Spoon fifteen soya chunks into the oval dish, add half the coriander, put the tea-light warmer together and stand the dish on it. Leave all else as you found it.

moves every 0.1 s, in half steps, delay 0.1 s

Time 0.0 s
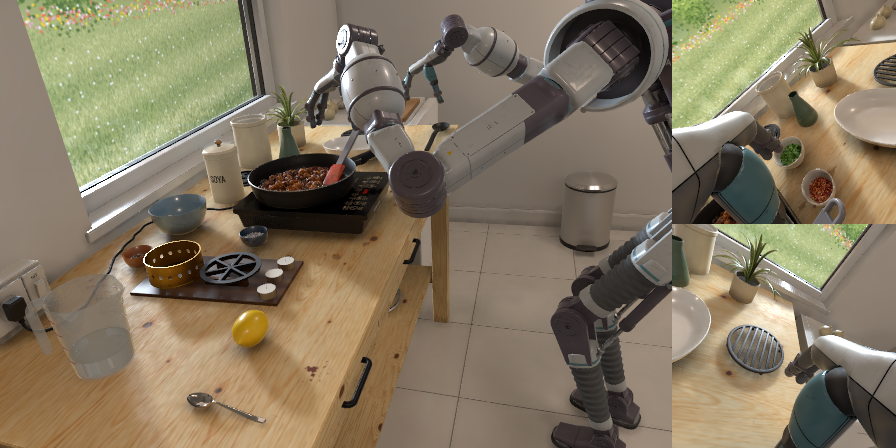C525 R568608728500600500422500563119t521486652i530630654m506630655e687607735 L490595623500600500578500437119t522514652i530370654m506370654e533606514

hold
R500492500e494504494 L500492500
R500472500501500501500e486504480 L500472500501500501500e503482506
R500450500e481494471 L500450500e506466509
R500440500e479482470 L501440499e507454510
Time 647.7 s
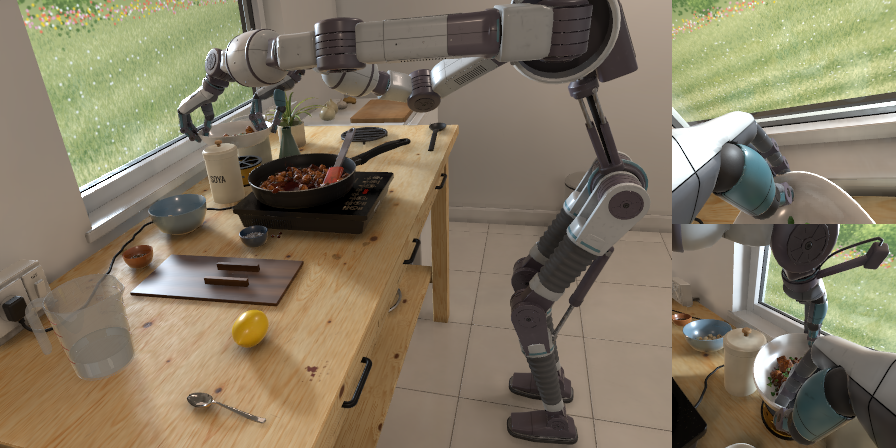C525 R438605657494594465401491493005t521550652i528570654m506580654e567601714 L384606658498597525600500507000t521449652i529428654m506430654e499540570

R501532501 L500530503
R503532500 L503530500e498514510
R503528500 L501526499e500512508
R503526500 L501526499e498512507
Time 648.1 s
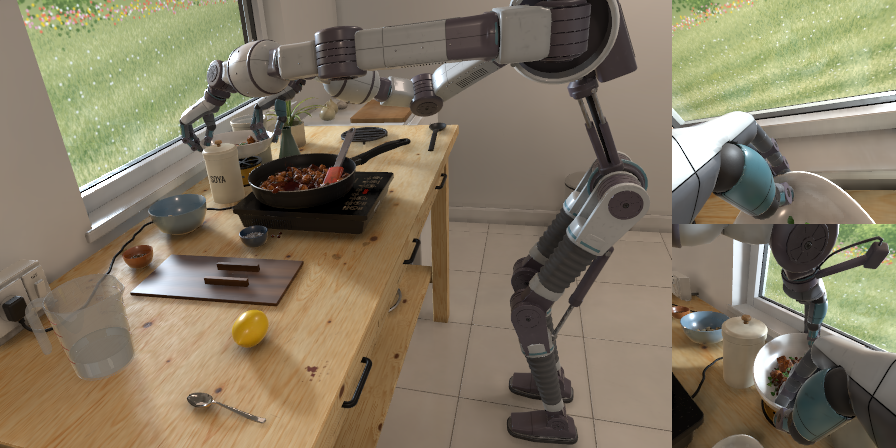C525 R438613657494594465401491493005t521550652i528570654m506580654e569604713 L384613658498597526600500507000t521449652i529428654m506430654e499543571

R503518500 L500518500e499510504
Le499502501
hold
hold
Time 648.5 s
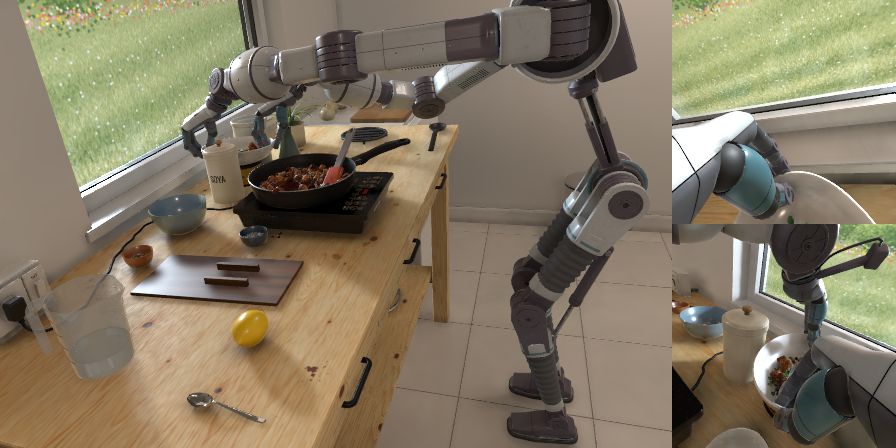C525 R438616657494594465401491493005t521550652i528570654m506580654e569605713 L384616658498597526600500507000t521449652i529428654m506430654e499544572

hold
hold
hold
hold
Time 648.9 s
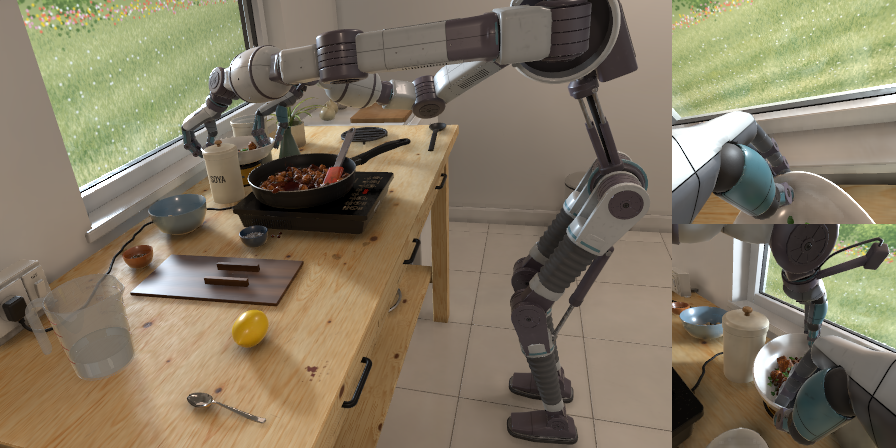C525 R438616657494594465401491493005t521550652i528570654m506580654e569605713 L384616658498597526600500507000t521449652i529428654m506430654e499544572

R501498499
R501502499 L501498499
R503506500 L501504499
R503508500 L501508499
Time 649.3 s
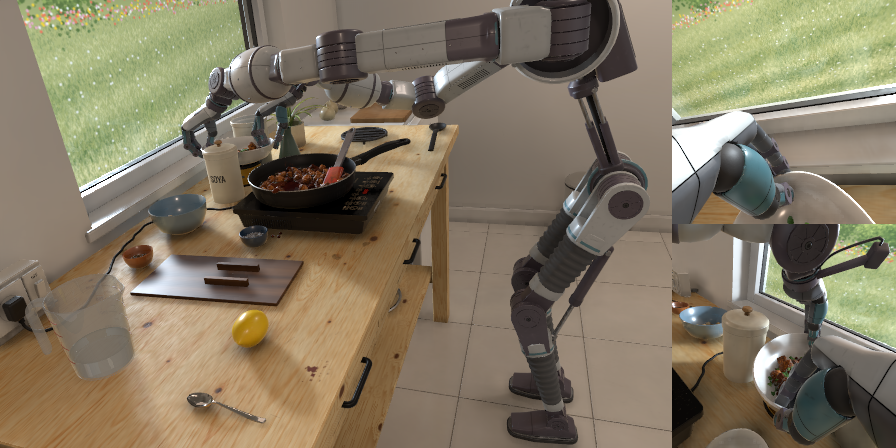C525 R438617657494594465401491493005t521550652i528570654m506580653e570605713 L384616658498597526600500507000t521449652i529428654m506430654e499545572

R501510501 L500508500
R500510500 L500508500
R501498499 L501496499500500503500
R500496500
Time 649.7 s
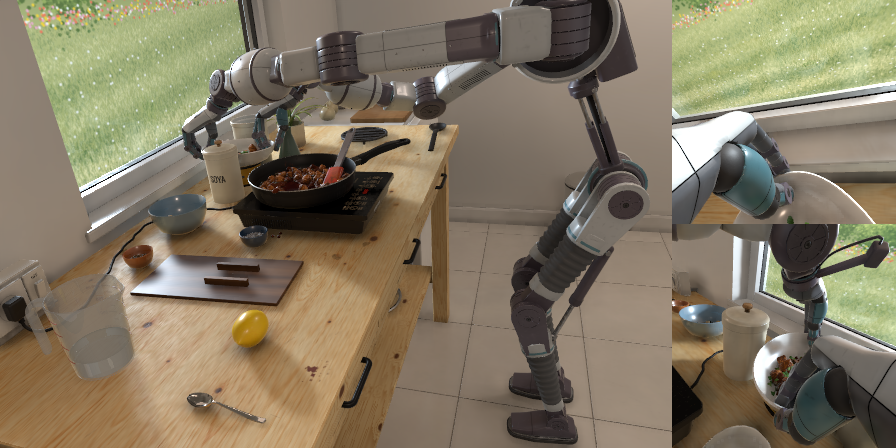C525 R438618657494593465401491493005t521550652i528570654m506580653e570606713 L384618658497597526600501507000t521449652i529428654m506430654e499546572

hold
hold
L500496500500500500500
R503496500
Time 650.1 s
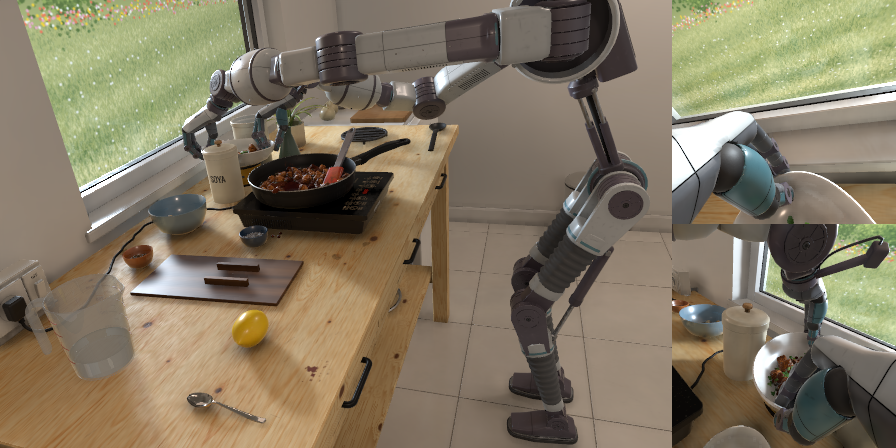C525 R438618657494593465401491493005t521549652i528569654m506580653e570606713 L384618658497597526600501507000t521449652i529428654m506430654e499545571

hold
hold
L500496500
hold
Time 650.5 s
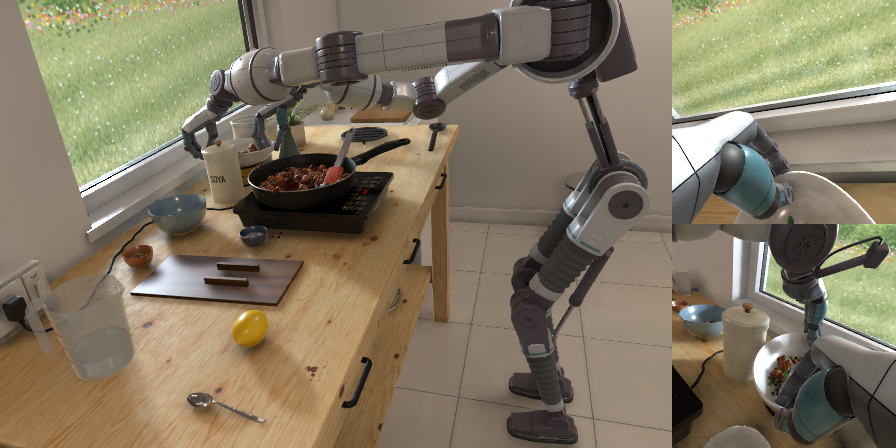C525 R438618657494594465401491493005t521550652i528570654m506580653e570606713 L384618658498597526600501507000t521449652i529428654m506430654e499545571

hold
Lt503478491
hold
hold
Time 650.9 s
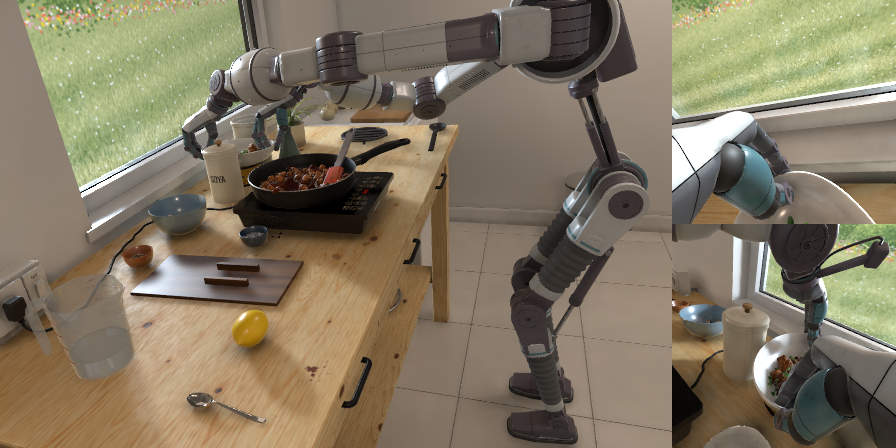C525 R438618657494594465401491493005t521549652i528570654m506580653e570606713 L384618658498597526600501507000t522449652i529428654m506430654e499545572

hold
hold
hold
hold
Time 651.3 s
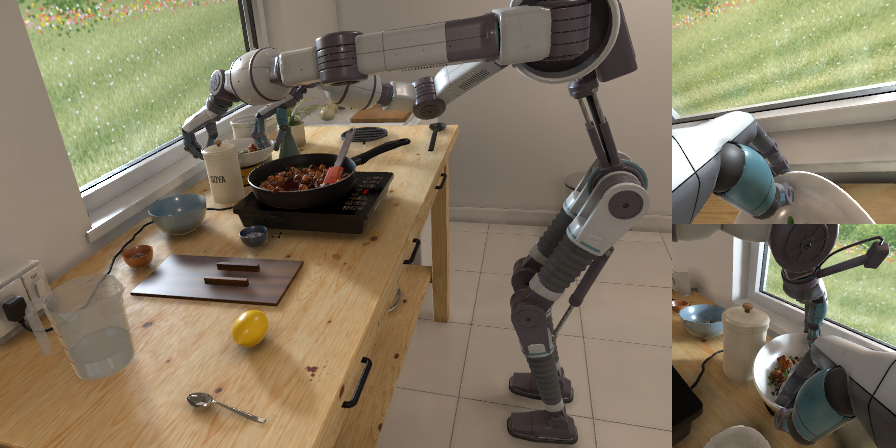C525 R438618657494594465401491493005t521550652i528570654m506580653e570606713 L384618658498597526600501507000t522449652i529428654m506430654e499545572

hold
hold
hold
hold
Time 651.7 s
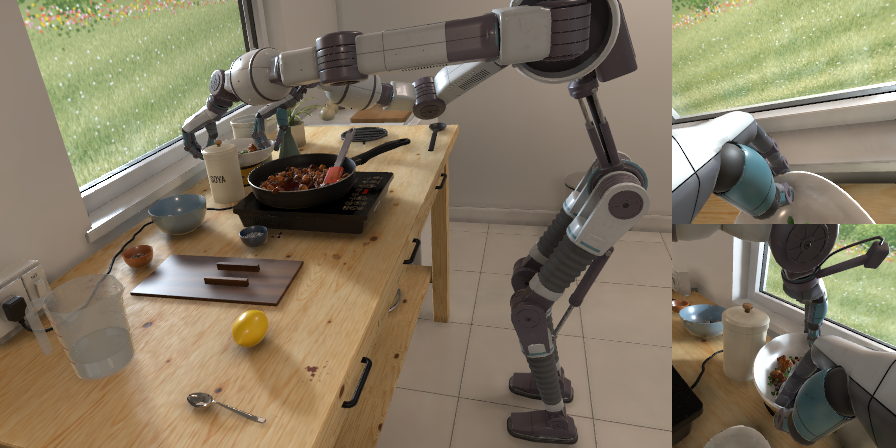C525 R438618657494594465401491493005t521549652i528570654m506580653e570606713 L384618658498597526600501507000t522449652i529428654m506430654e499545572

hold
hold
hold
hold
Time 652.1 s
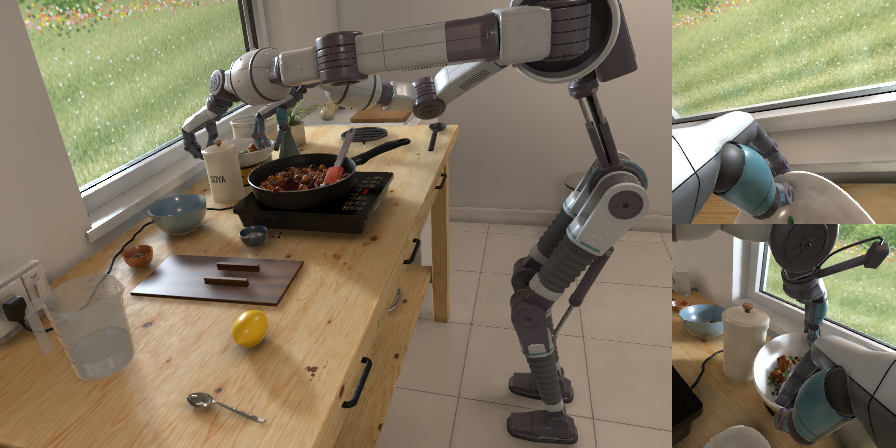C525 R438618657494594465401491493005t521550652i528570654m506580653e570606713 L384618658498597526600501507000t522449652i529428654m506430654e499545572

hold
hold
hold
hold
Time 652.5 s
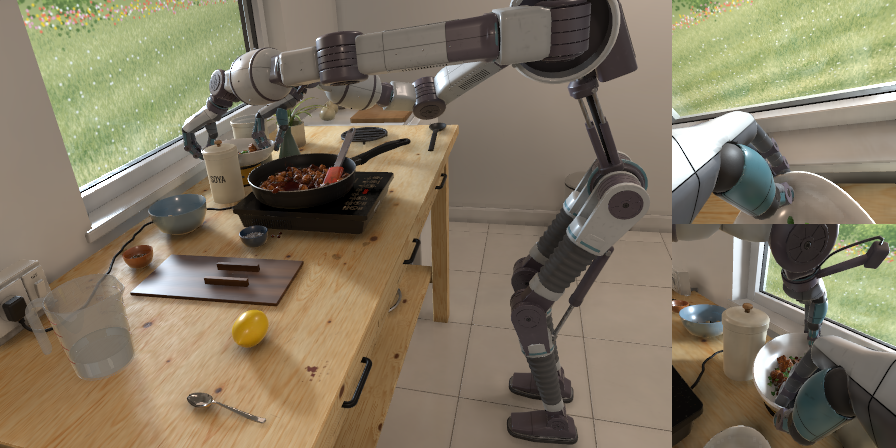C525 R438618657494594465401491493005t521550652i528570654m506580653e570606713 L384618658498597526600501507000t522449652i529428654m506430654e499545572

hold
hold
hold
hold
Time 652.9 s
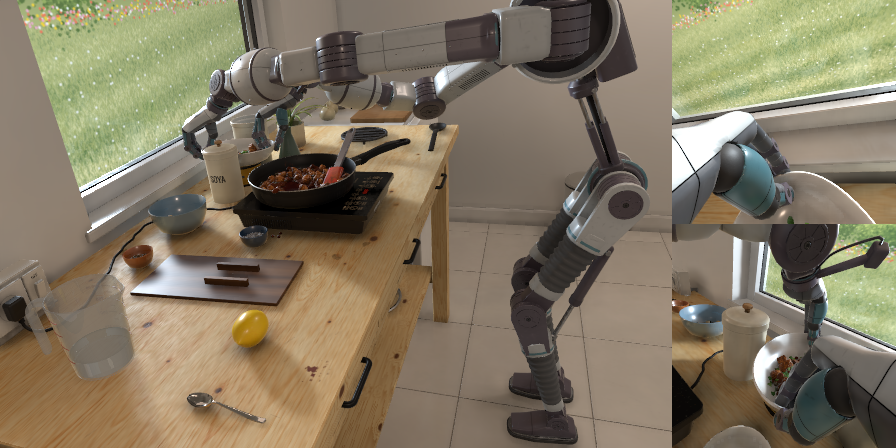C525 R438618657494594465401491493005t521550652i528570654m506580653e570606713 L384618658498597526600501507000t522449652i529428654m506430654e499545572

hold
hold
hold
hold
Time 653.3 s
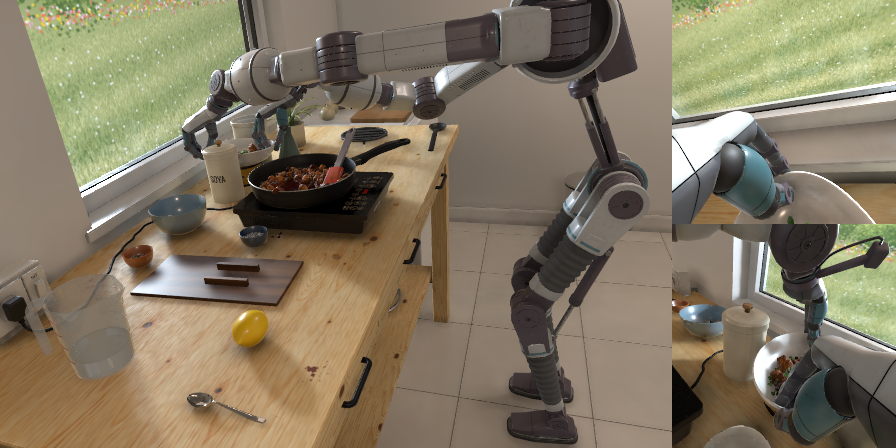C525 R438618657494594465401491493005t521550652i528570654m506580653e570606713 L384618658498597526600501507000t522449652i529428654m506430654e499545572

hold
Rt506524490i501483493m499493498
hold
hold
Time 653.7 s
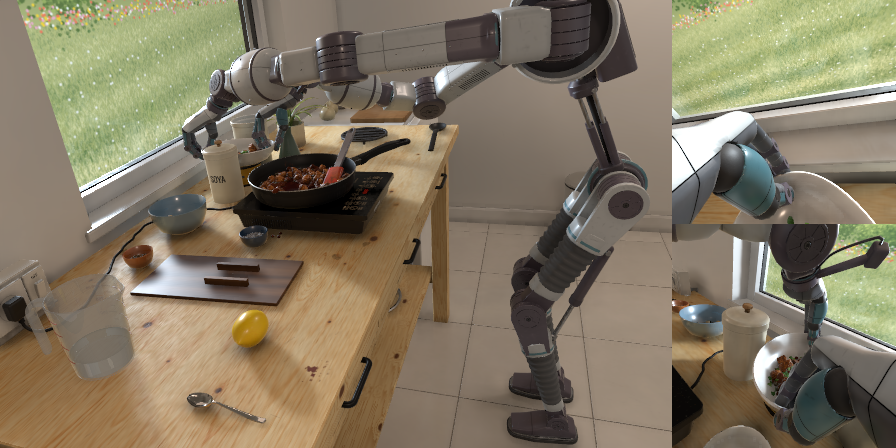C525 R438618657494594465401491493005t521549652i529569654m505580654e570606713 L384618658498597526600501507000t522449652i529428654m506430654e499545572

Ri500485493
hold
hold
hold
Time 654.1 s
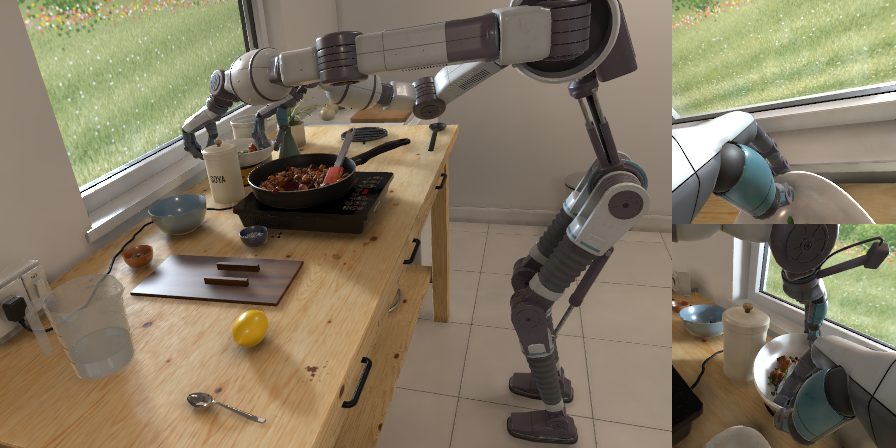C525 R438618657494594465401491493005t521549652i531569653m505580654e570606713 L384618658498597526600501507000t522449652i529428654m506430654e499545572

Ri499486495
hold
hold
hold
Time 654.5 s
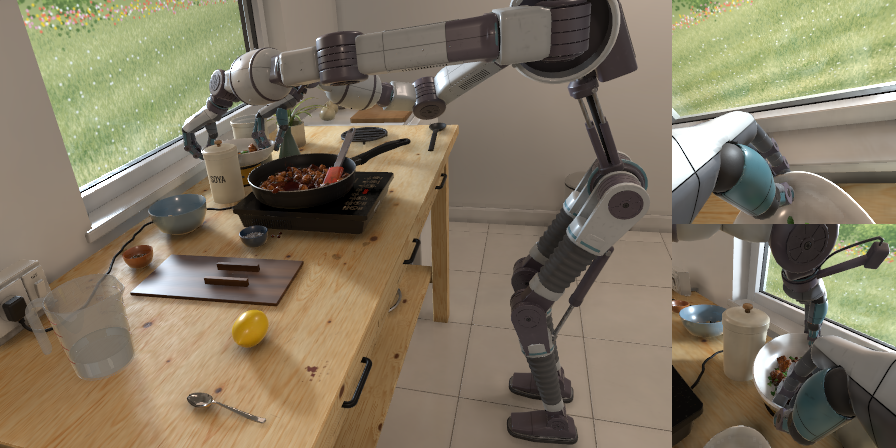C525 R438618657494594465401491493005t521549652i531569654m505580654e570606713 L384618658498597526600501507000t522449652i529428654m506430654e499545572

hold
hold
hold
hold
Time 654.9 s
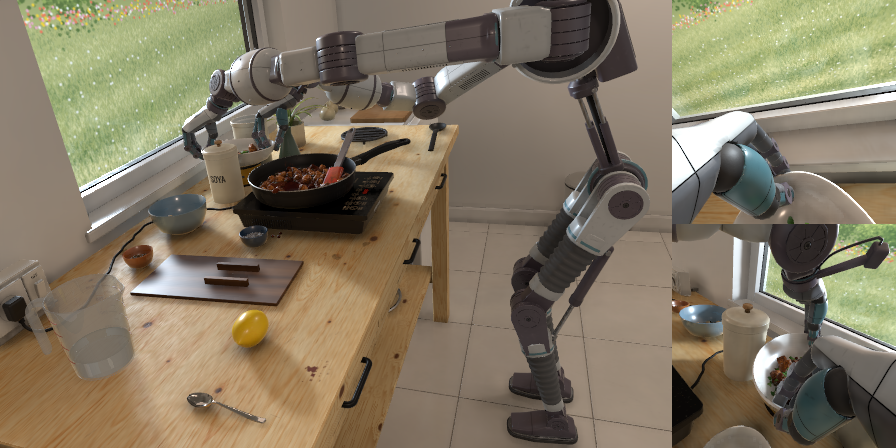C525 R438618657494593465401491493005t521549652i531569654m505580654e570606713 L384618658498597526600501507000t522449652i529428654m506430654e499545572

hold
hold
hold
Rt507525490i498486494
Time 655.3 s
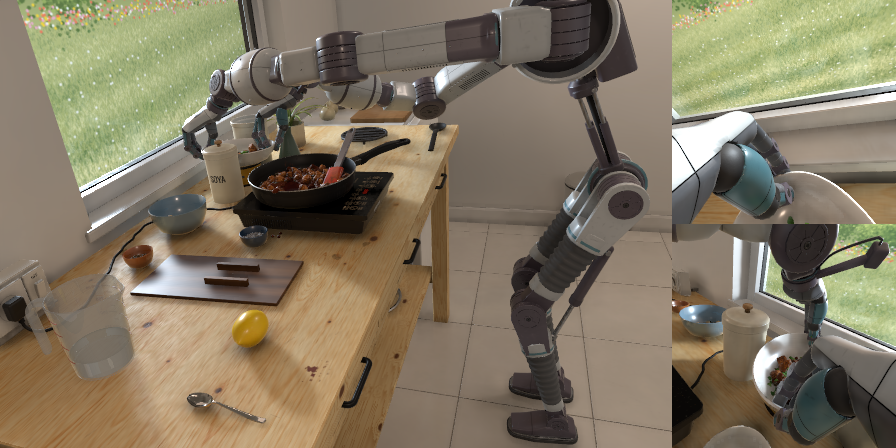C525 R438618657494593465401491493005t521549652i531569654m505580654e570606713 L384618658498597526600501507000t522449652i529428654m506430654e499545572

hold
hold
hold
hold
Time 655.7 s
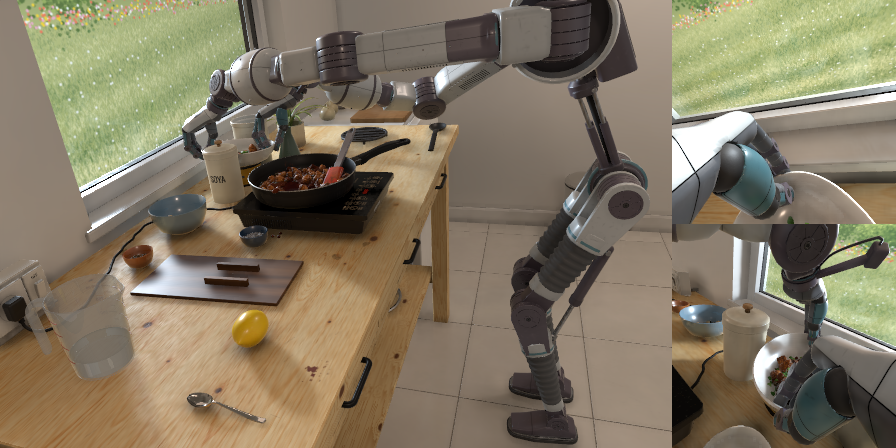C525 R438618657494593465401491493005t521549653i530569654m505580654e570606713 L384618658498597526600501507000t522449652i529428654m506430654e499545572

hold
hold
hold
hold
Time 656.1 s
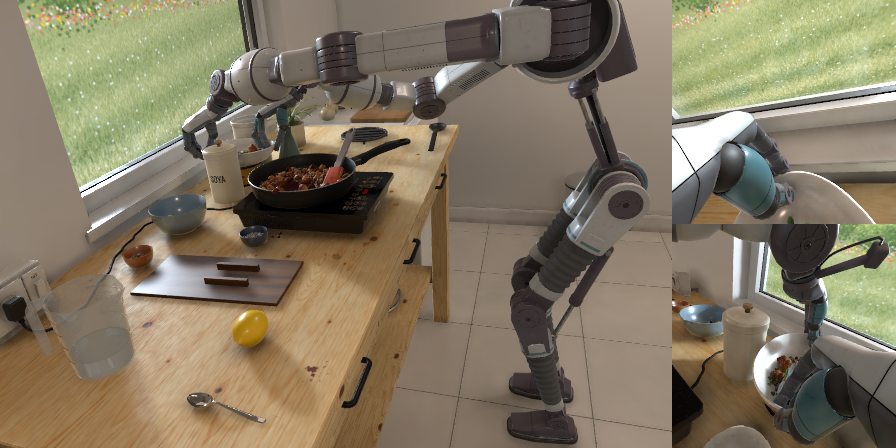C525 R438618657494594465401491493005t521549653i530569654m505580654e570606713 L384618658498597526600501507000t522449652i529428654m506430654e499545572

hold
R501500501 L500500500500500500500
R501502501
hold
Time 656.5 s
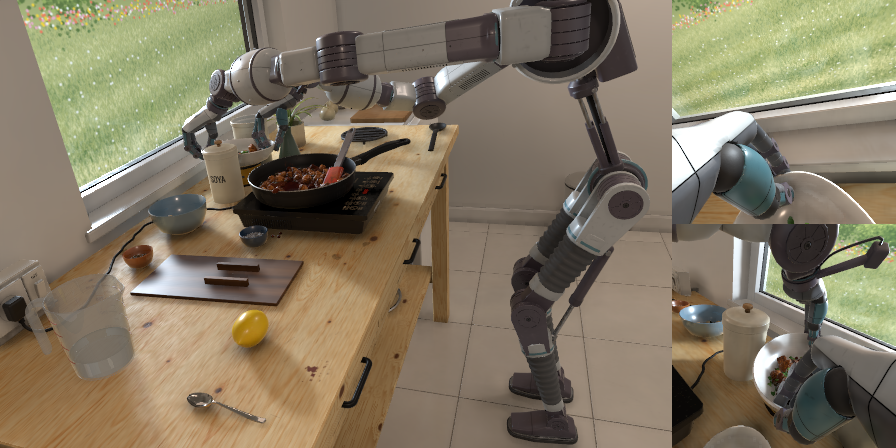C525 R438618657494593465401491493005t521549653i530569654m505580654e570606713 L384618658498597526600500507000t522449652i529428654m506430654e499546572

hold
L499500499
hold
hold
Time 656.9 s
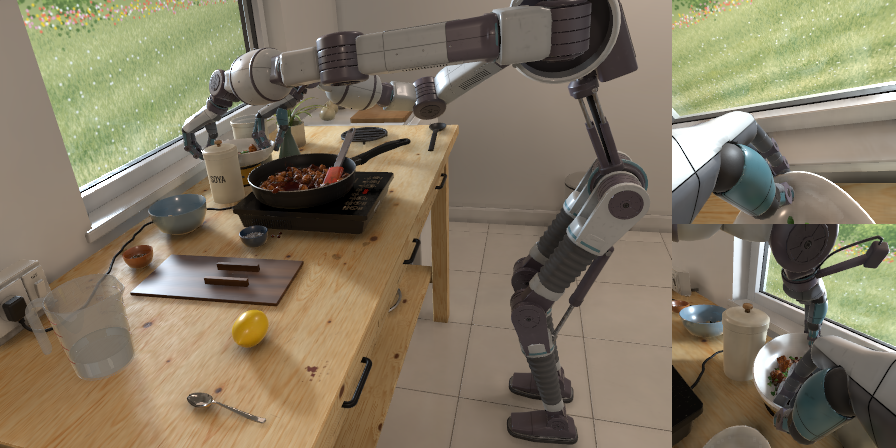C525 R438618657494593465401491493005t521549653i530569654m505580654e570606713 L384618658498597526600500507000t522449652i529428654m506430654e499546572

hold
hold
hold
hold
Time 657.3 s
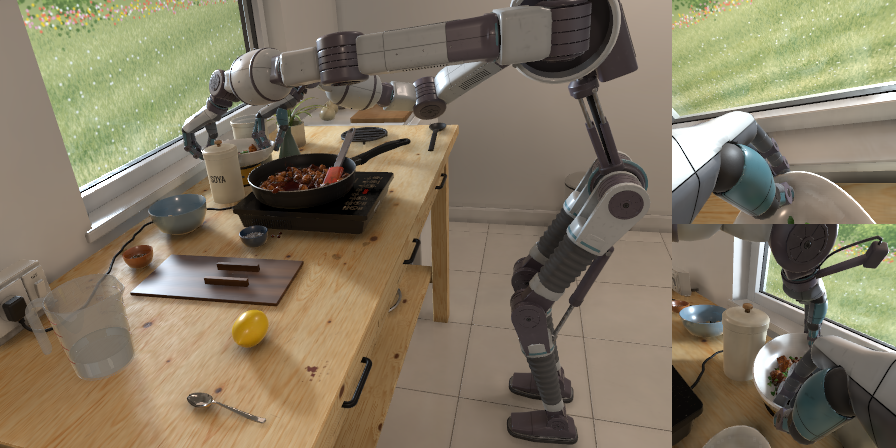C525 R438618657494593465401491493005t521549653i530569654m505580654e570606713 L384618658498597526600500507000t522449652i529428654m506430654e499546572

hold
hold
hold
hold
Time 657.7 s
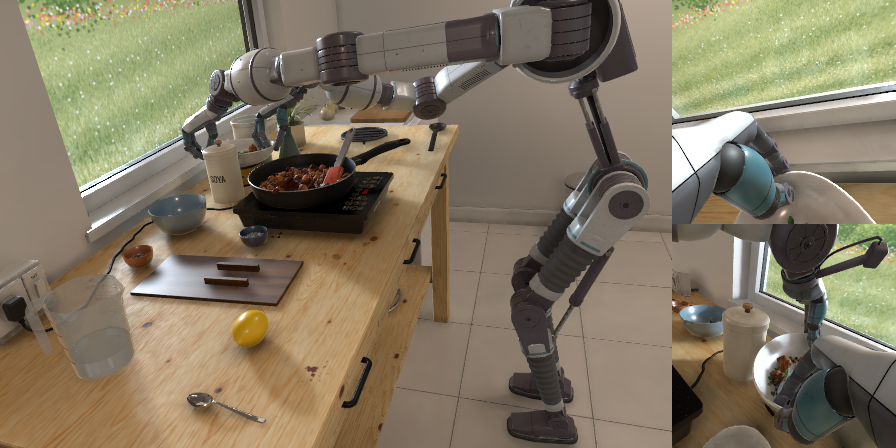C525 R438618657494593465401491493005t521549653i530569654m505580654e570606713 L384618658498597526600500507000t522449652i529428654m506430654e499546572

hold
hold
R500498500 L500498500
hold
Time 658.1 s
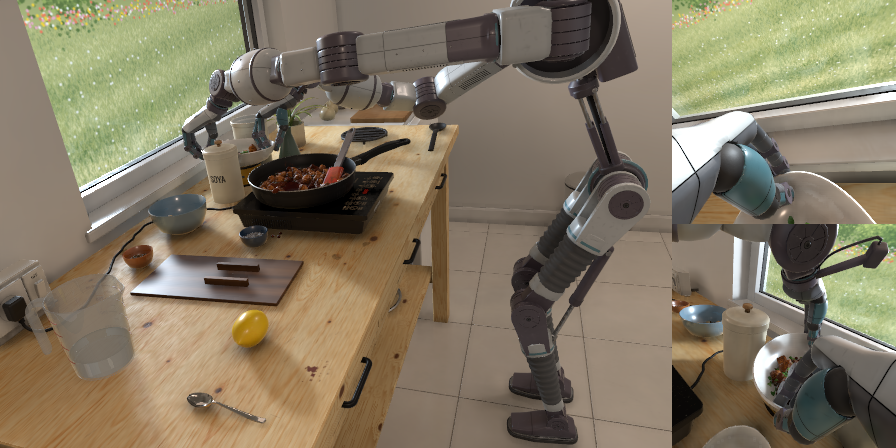C525 R438618657494593465401491493005t521549653i530569654m505580654e570606713 L384618658498597526600500507000t522449652i529428654m506430654e499546572

hold
hold
hold
hold
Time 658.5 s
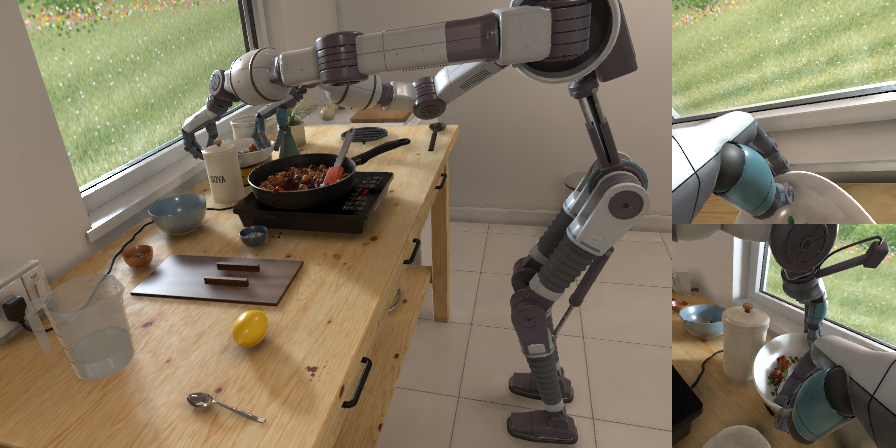C525 R438618657494593465401491493005t521549653i530569654m505580654e570606713 L384618658498597526600500507000t522449652i529428654m506430654e499546572

hold
hold
Rt508524490m501493497 Lt501480492
R500500500500500500500t504512496i500493498m500496499 L500500500500500500500t501490497i500508498m500505498
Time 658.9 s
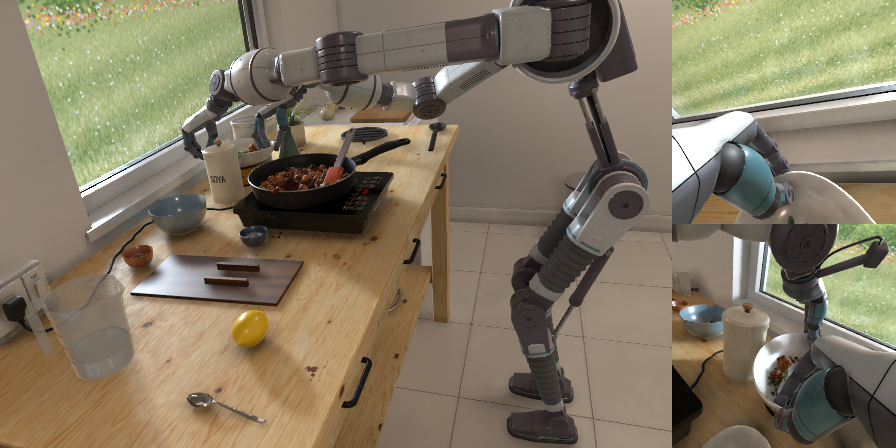C525 R438618657494593465401491493005t521549653i530569654m505580654e570606713 L384618658498597526600500507000t522449652i529428654m506430654e499546572

Rt499500500i499500500m499500500 Lt501500500i500499500m500501500
Rt500499500i500501500m500501500 Lt500501500m500499500
Rm500502500
Rt500500499i500501499m500502500 Lt500500499i500500499m500499499
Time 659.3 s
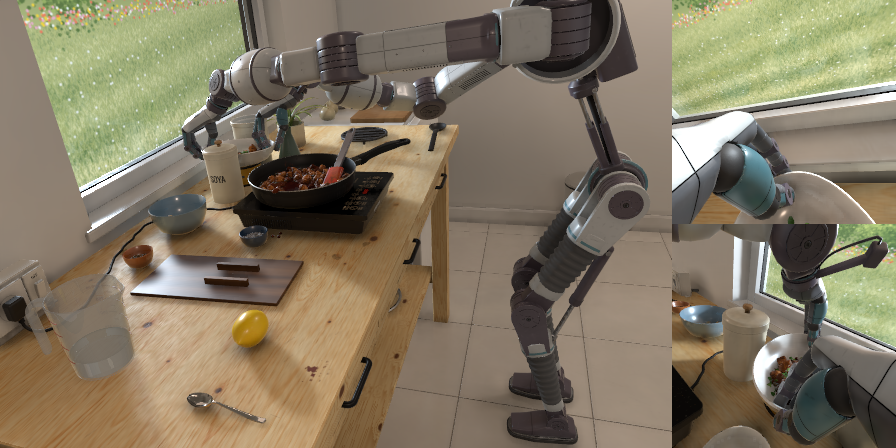C525 R438618657494593465401491493008t521547653i530571654m505580654e570606713 L384618658498597526600500507004t522451653i529426654m506428655e499546572

Rt500499500i500501500m500503500 Lt500501500i500499500m500499500
Rt500494500i500506500m500505500 Lt500506500i500495500m500495500
Rt501485500i500512501m501509501 Lt500514500i500490500m500491500
Rt501484500i500514501m501511501 Lt500517500i500488500m500489500
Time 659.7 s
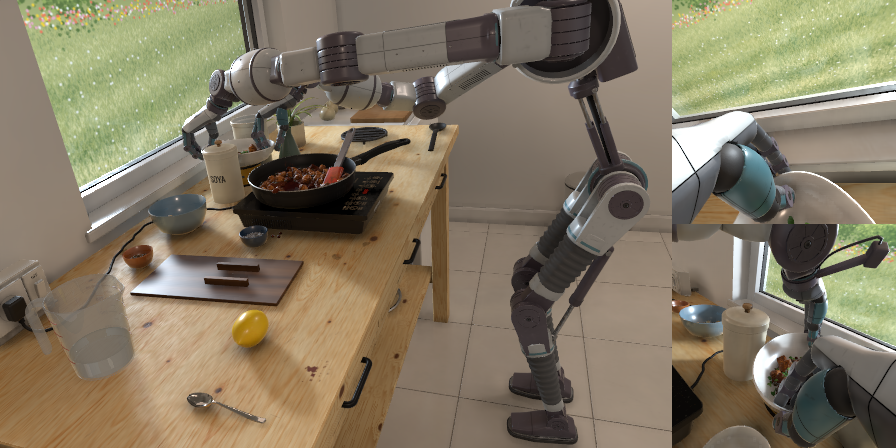C525 R438618657494593465401491493015t521544653i530574654m505585654e570606713 L384618658498597526600500507010t522454653i529423654m506425654e499546572

Rt500486500i500513500m501511500 Lt500515500i500488500m500489500
Ri500507500 Lt500510500i500491500m500491500
Rm500503500 Li500496500
hold
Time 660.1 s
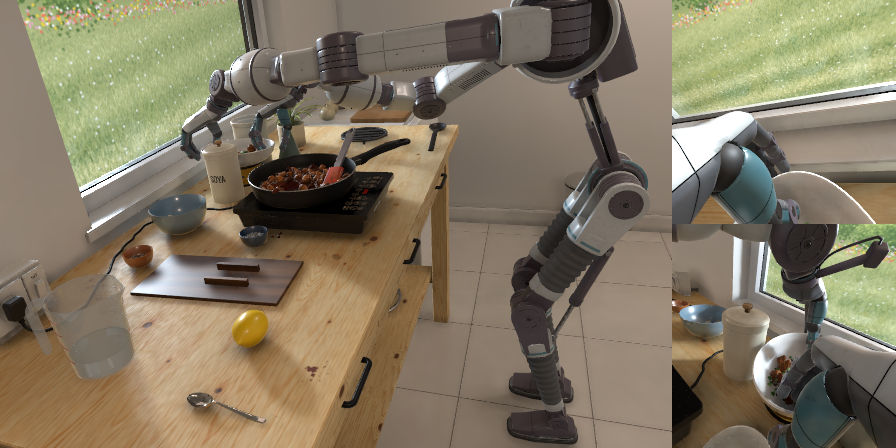C525 R438618657494593465401491493044t521528653i530589654m506596654e570606713 L384618658498597526600500507041t522471652i529409654m506412654e499546572

Li500502500
R500488500 L500486500t500501501
R501468499 L500466500
R501448499 L499446499
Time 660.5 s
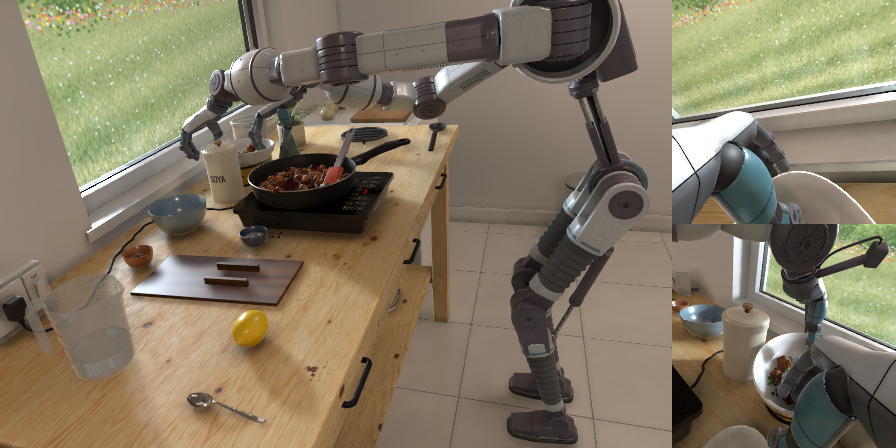C525 R438616657494593465401491493045t521527653i530589654m506596654e569605713 L384616658498597526600500507043t521473653i529410654m506410654e499544571

R503442500m500499500 L500440500
R504440501m500498500 L501436499501500499500
R508442503m500497500 L504438496e497462486
R518438505m500497500 L510430487e496452470
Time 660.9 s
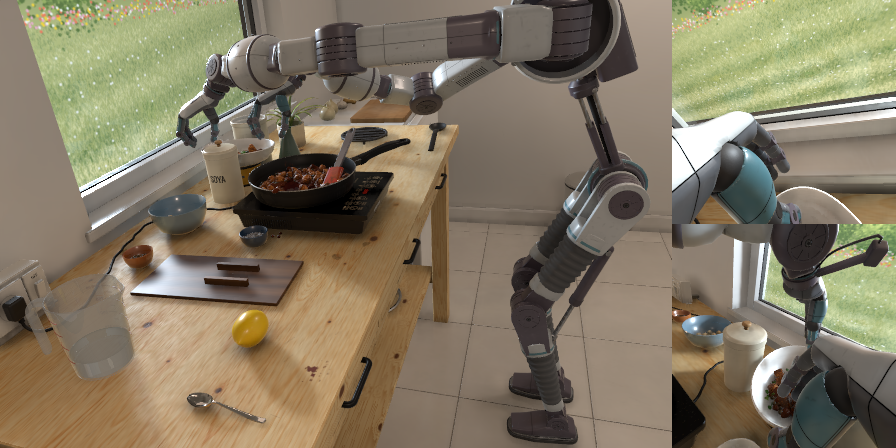C525 R439604657494593465401491493045t521527653i530589654m506595654e567600714 L384604658498596526600500507043t521473653i529410654m506410654e499538569

R534428506m500497500 L519418479e495446455
R551424509m500497500 L527408471e498444438
R562422512m500497500 L536408465e501442432
R570428518 L543416458e505442422
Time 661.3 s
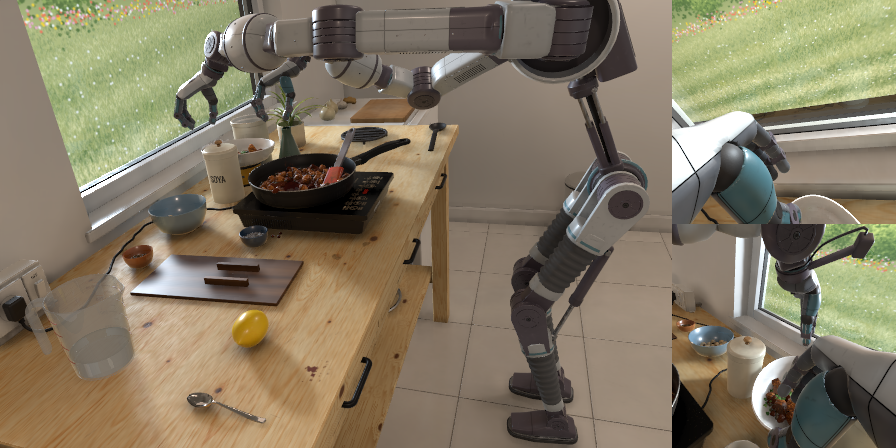C525 R447590659494594465401491493043t521527653i530589654m506591654e569597720 L388587653498597526600500507043t521473653i529410654m506410654e498526556

R579440518 L550430451
R587458521m500499500 L559450440
R593468521 L566462430
R599474521 L572470425e523474389
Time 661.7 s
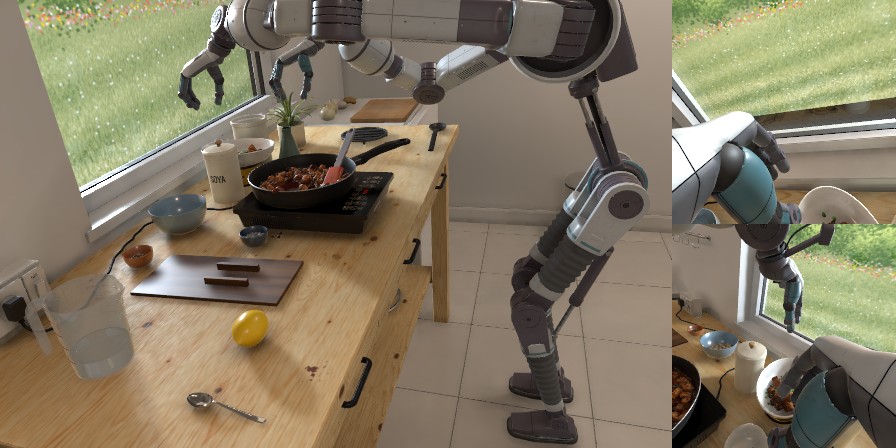C525 R464578663493594465401490494042t521527653i530589654m506590654e577597729 L399573642497597526600501508043t522473653i529410654m506410654e501517536

R602476521 L576474423e527472396
R600476523 L575476428e533478399
R594478523 L570476429e534484406
R578484520 L559482440
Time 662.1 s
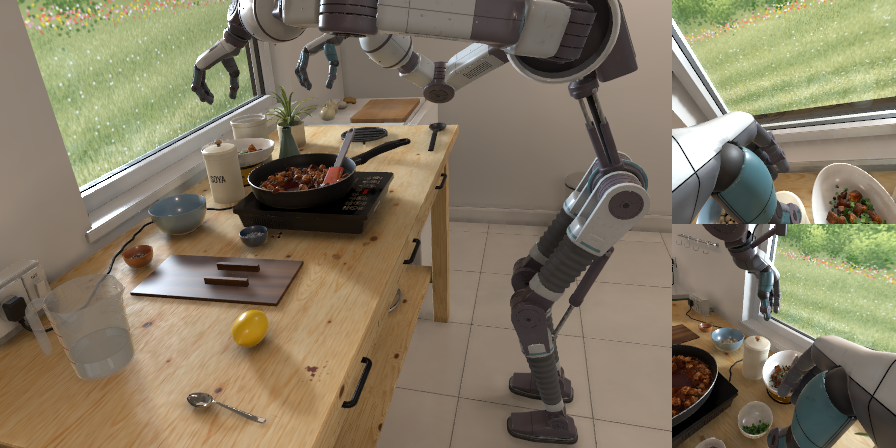C525 R484573667493594465401490494042t521527653i530589654m506589654e589598739 L415568627497596526600501508043t521473653i529410654m506410654e508512514

R556490512 L543488455
R532492508 L524494473
R513498504
L500502500
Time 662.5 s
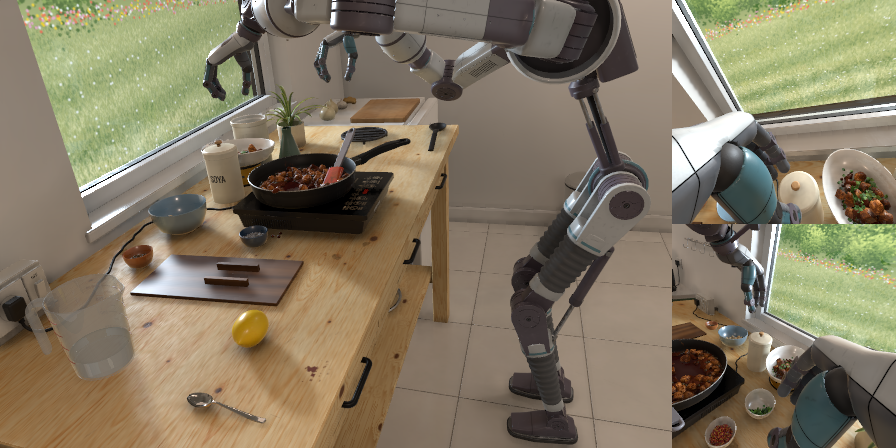C525 R495571669493594465401490493042t521527653i530589654m506589654e594598742 L423565618497596526600501507043t521473653i529410654m506410654e511512506

hold
hold
hold
hold
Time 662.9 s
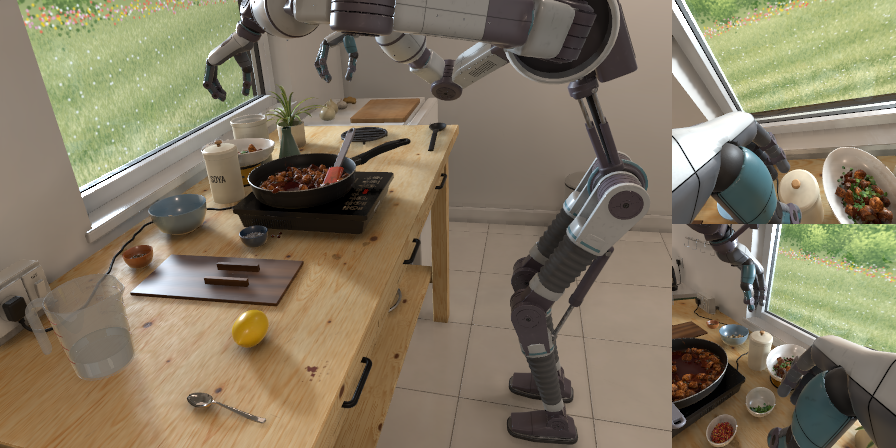C525 R495571670494594465401491493042t521527653i530589654m506589654e593598742 L423565619498597526600500507043t521473653i529410654m506410654e511512506

hold
hold
hold
hold
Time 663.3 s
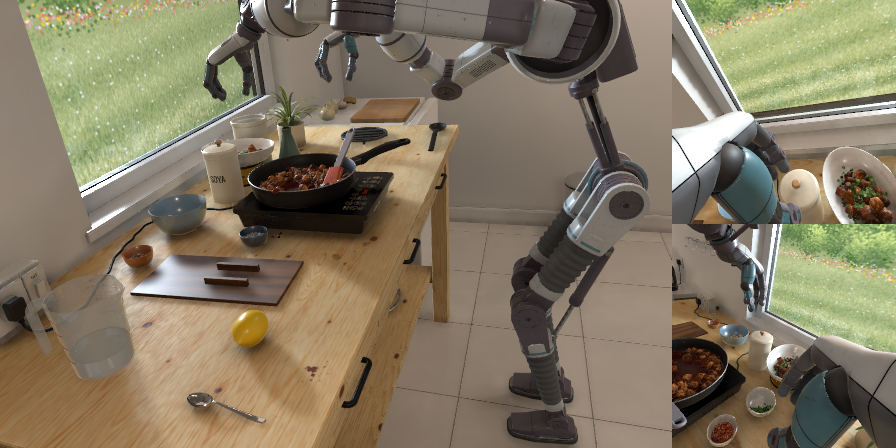C525 R495571670494594465401491493042t521527653i530589654m506589654e593598742 L423565618498597526600500507043t521473653i529410654m506410654e511512506

hold
hold
hold
hold
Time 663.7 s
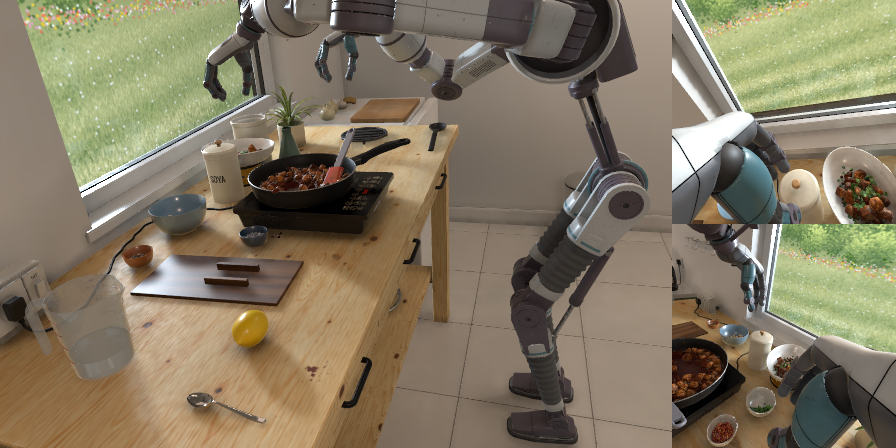C525 R495571670494594465401491493042t521527653i530589654m506589654e593598742 L423565618498597526600500507043t521473653i529410654m506410654e511512506

hold
hold
hold
hold
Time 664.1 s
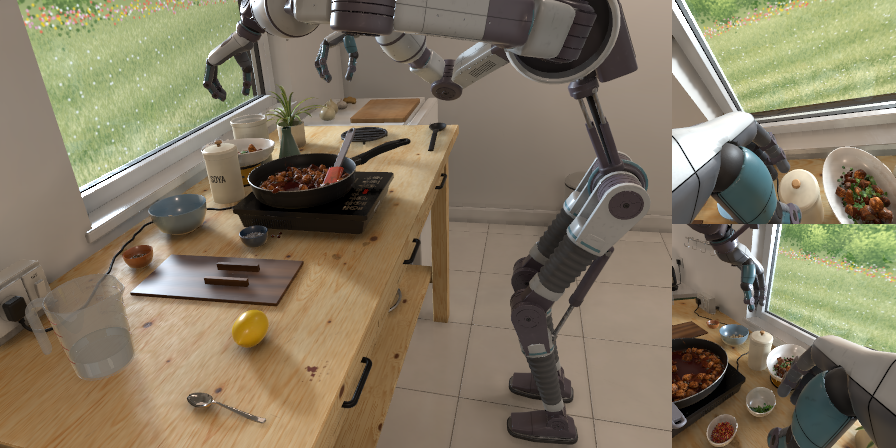C525 R495571670494594465401491493042t521527653i530589654m506589654e593598742 L423565618498597526600500507043t521473653i529410654m506410654e511512506

hold
hold
hold
hold
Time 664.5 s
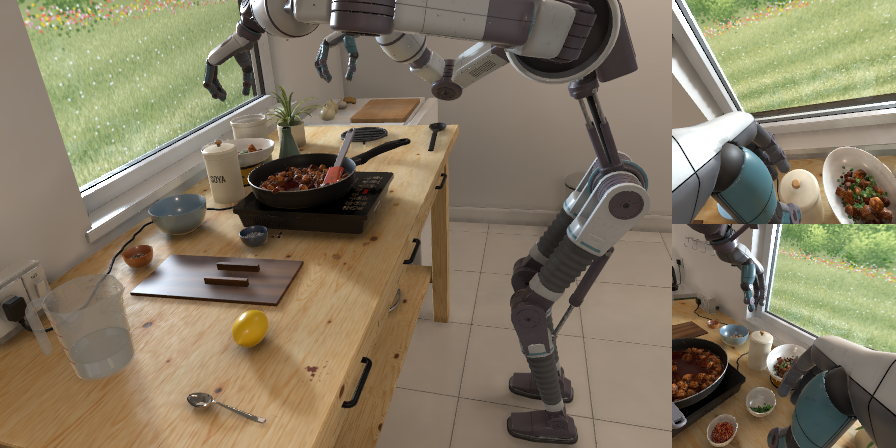C525 R495571670494594465401491493042t521527653i530589654m506589654e593598742 L423565618498597526600500507043t521473653i529410654m506410654e511512506

hold
hold
hold
hold
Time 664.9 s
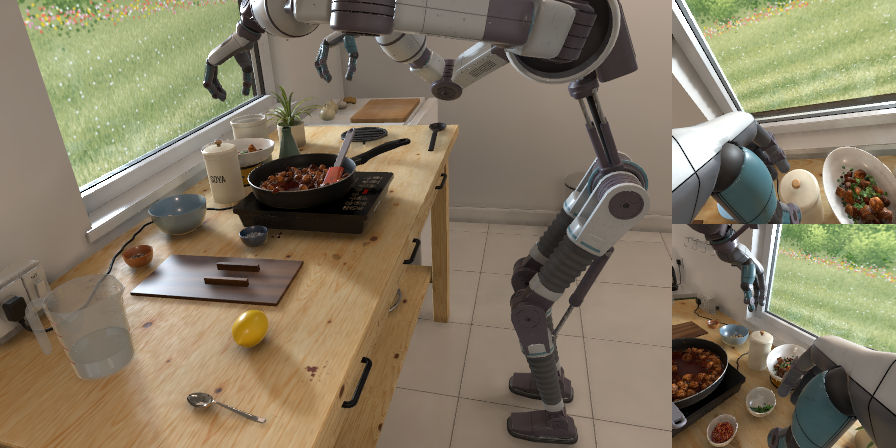C525 R495571670494594465401491493042t521527653i530589654m506589654e593598742 L423565618498597526600500507043t521473653i529410654m506410654e511512506

hold
hold
hold
hold
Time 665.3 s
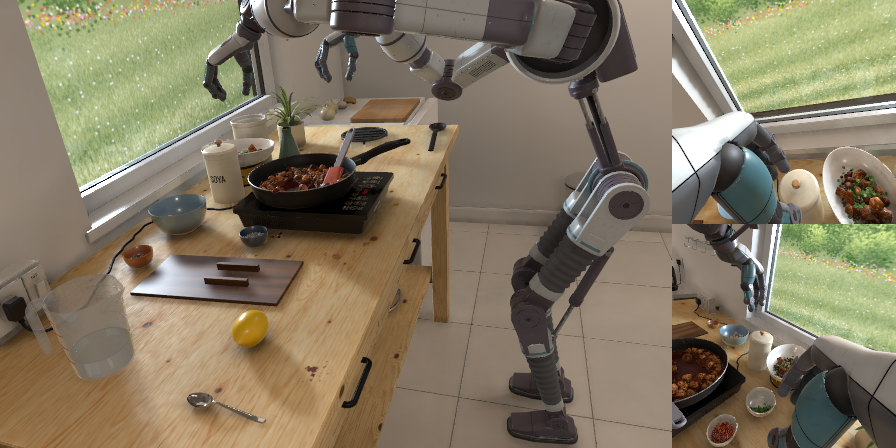C525 R495571670494594465401491493042t521527653i530589654m506589654e593598742 L423565618498597526600500507043t521473653i529410654m506410654e511512506

hold
hold
hold
hold
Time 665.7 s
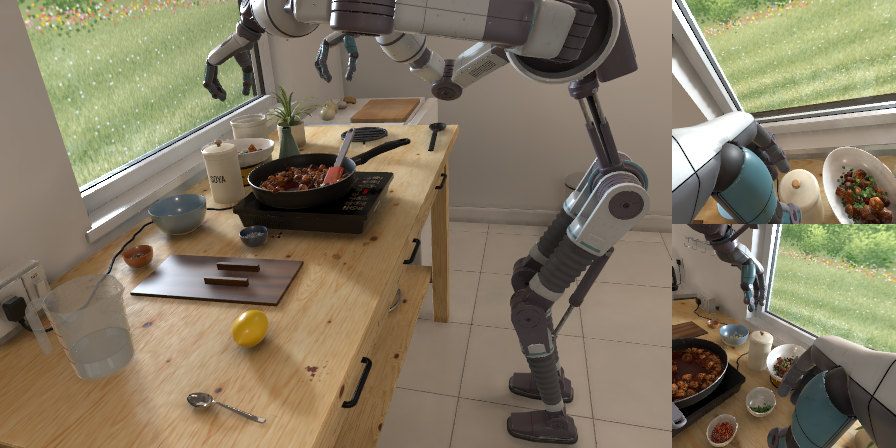C525 R495571670494594465401491493042t521527653i530589654m506589654e593598742 L423565618498597526600500507043t521473653i529410654m506410654e511512506

hold
hold
hold
hold
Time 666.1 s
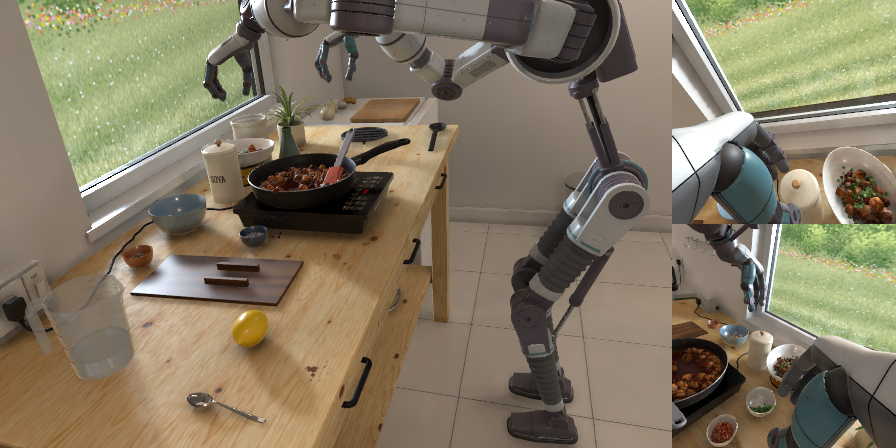C525 R495571670494594465401491493042t521527653i530589654m506589654e593598742 L423565618498597526600500507043t521473653i529410654m506410654e511512506

hold
hold
hold
hold
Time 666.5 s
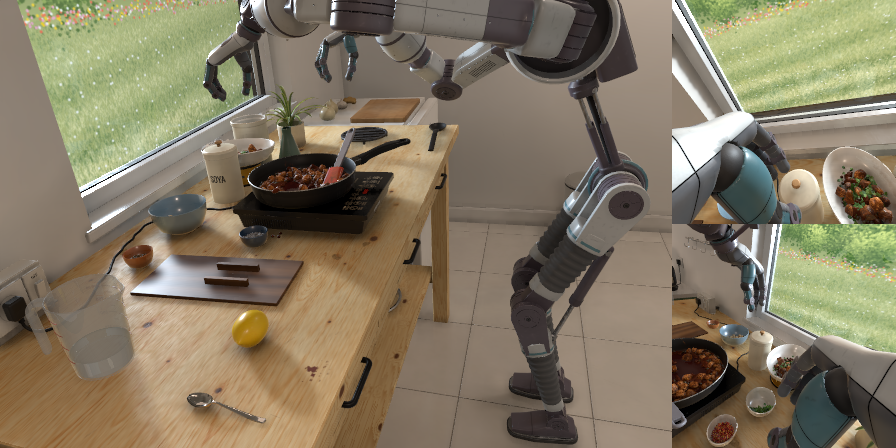C525 R495571670494594465401491493042t521527653i530589654m506589654e593598742 L423565618498597526600500507043t521473653i529410654m506410654e511512506

hold
hold
hold
hold
